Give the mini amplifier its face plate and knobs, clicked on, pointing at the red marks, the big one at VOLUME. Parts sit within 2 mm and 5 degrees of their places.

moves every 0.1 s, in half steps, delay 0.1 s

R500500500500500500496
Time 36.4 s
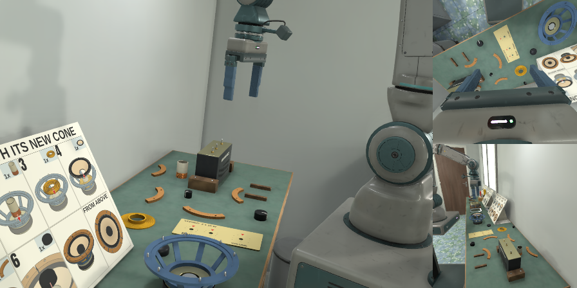C514 R512532497499600501446500416110e580446448

R498510500500498500500
R498528500500496500500
R494554497500492500500
R490578497500486500500
R490598497500482500500
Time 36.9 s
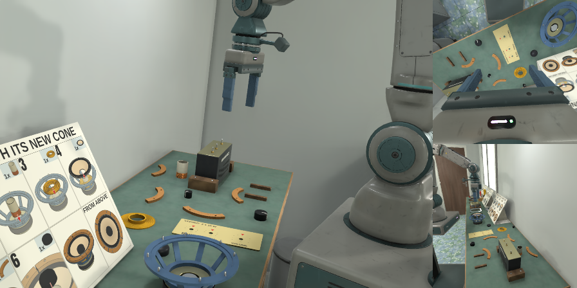C514 R511541496499600501450500413106e578446450

R488606497500482500500
R488608497500482500500
R488608497500482500500
R488608497500482500500
R488608497500482500500
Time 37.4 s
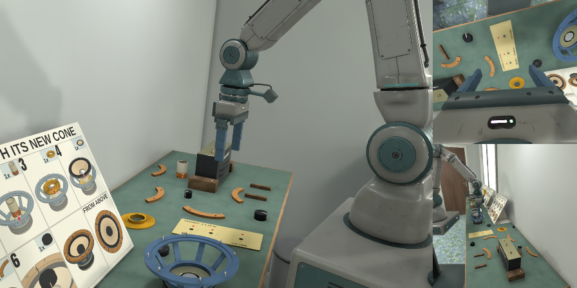C514 R508570496500600500466500406106e564450460

R490610497500484502500
R492610497500486502500
R494606497500490500500
R496600498500494500500
R498582500
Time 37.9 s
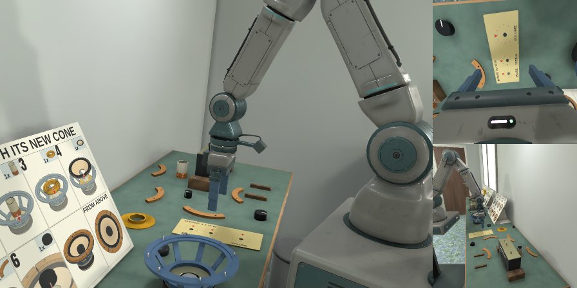C514 R505600495500600500478500402106e544462474

R500558500500498502500
R500532500
hold
hold
hold
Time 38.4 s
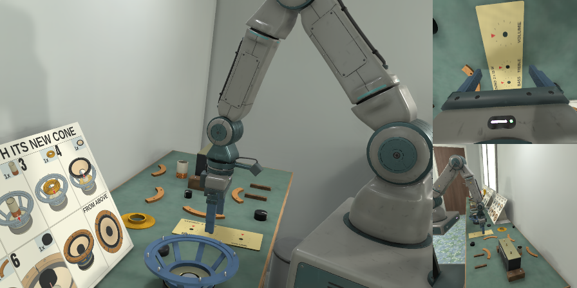C514 R505611495500600500480500402106e534470480

R502500500
R502502500500500500496
R502510498
R504518496
R504526498
R502530500
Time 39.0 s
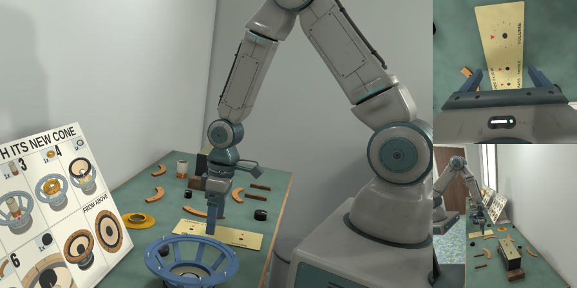C514 R506613494500600500480500402102e533472480

R502526500
R500516498
R500506498
hold
R500500500500500500460
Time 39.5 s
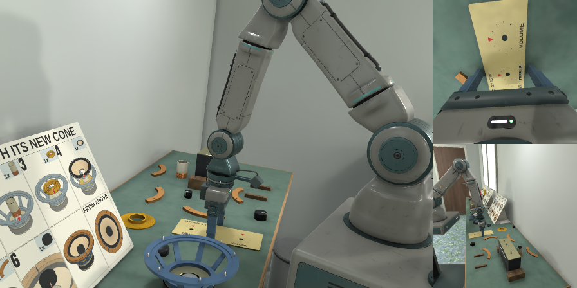C514 R506618494500600500480500402102e530476482

R500500500500500500460
R500500500500500500460
R500500500500500500490
R500500500500500500490
R500500500500500500490
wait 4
R500484500
R500464502
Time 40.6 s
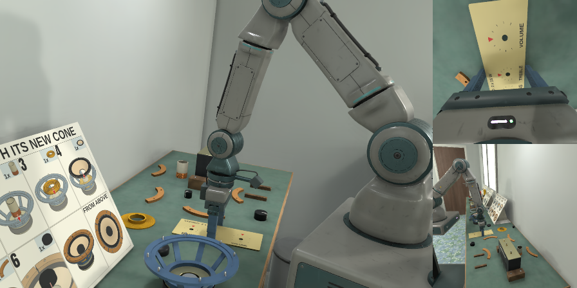C514 R506618494500600500480500402087e530476482

R502438504500498500500
R503416508500496500500
R506408527500488500500
R508414545500480500500
R512436565500472500500
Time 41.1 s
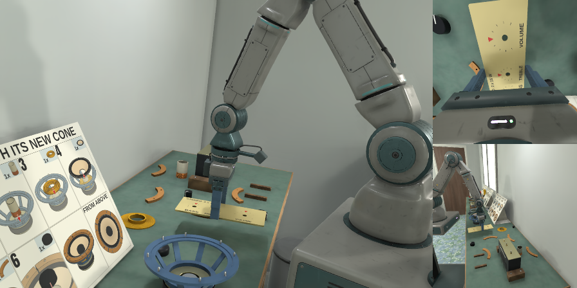C514 R507601497500600500484500401087e542464478

R517460576500466500500
R517478580500464500500
R517484582500464500500
R517488582500464500500
R517488580500464500500
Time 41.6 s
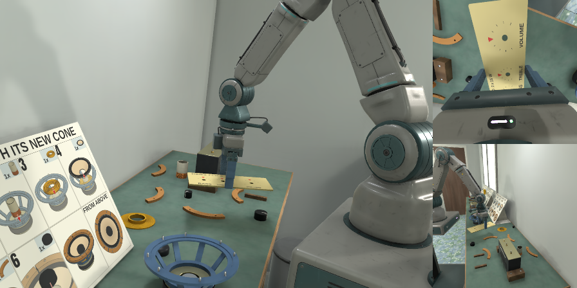C514 R511590517500600500515500401087e555462485

R517488580500464500500
R517486580500464500500
R517486582500464500500
R517488582502464500500
R517488580502464500500
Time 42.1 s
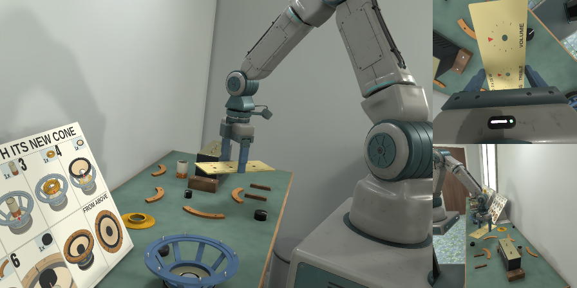C514 R516587539501600499548499412087e561466497

R519486580500464500500
R519486580500464500500
R517488580502464500500
R517488580502466500500
R517488580500466500500
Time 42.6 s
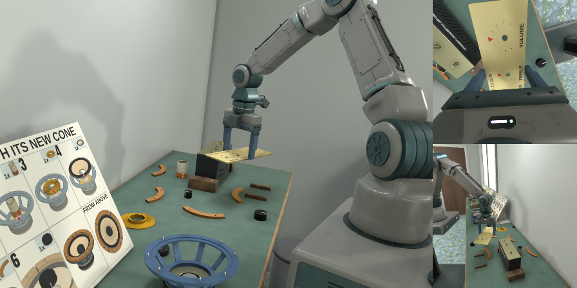C514 R521583561501600500575499434087e567473507

R517486582500464502500
R517486580500464502500
R517488576502466500500
R516490570502470500500
R509492551502476500500
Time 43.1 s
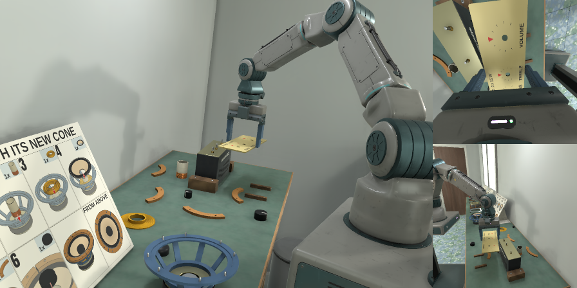C514 R526580582501600500592500462087e572484518

R507494533500484500500
R503496516
R501498506
R500498500502500500500
hold
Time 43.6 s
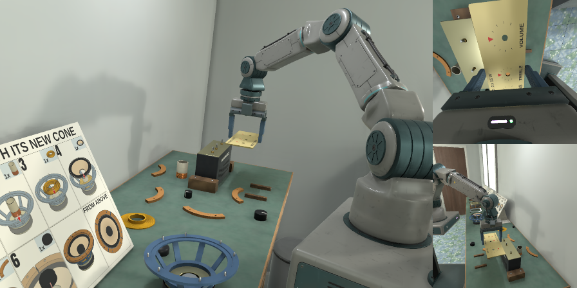C514 R527579591501600500597499474087e572489522

hold
R488500503
R471500507
R449504513
R432506518
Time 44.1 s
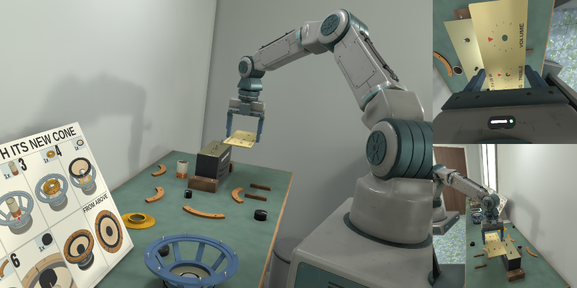C514 R524579591501600501597500474087e570490522

R422506521
R424506519
R442512515
R465518509
R486524505
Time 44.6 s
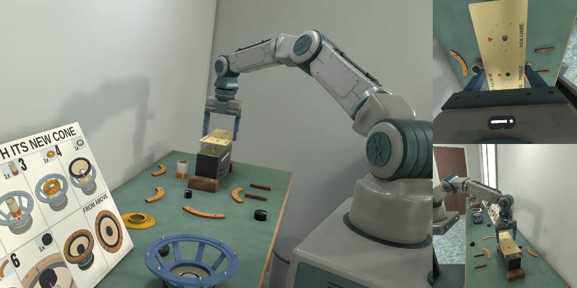C514 R506582596501600501597499474087e556505526

R496526502
R500524500
R500522498
R500522498
R500518500
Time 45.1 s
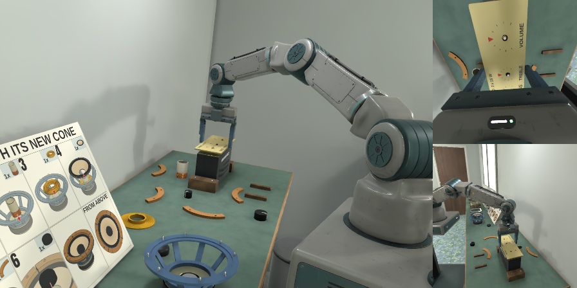C514 R504588597501600501597500474087e554509527

R500510500
hold
hold
R500504500500500500516
hold
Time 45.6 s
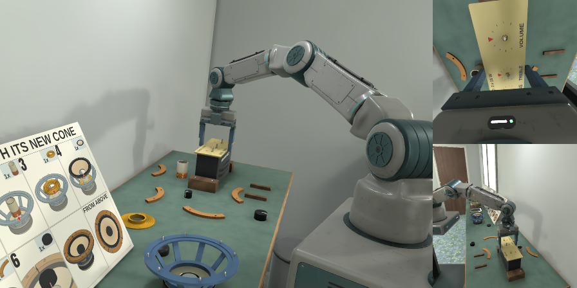C514 R504591597501600501597500474090e554511527

hold
hold
R500490500
R500476500
R502454496
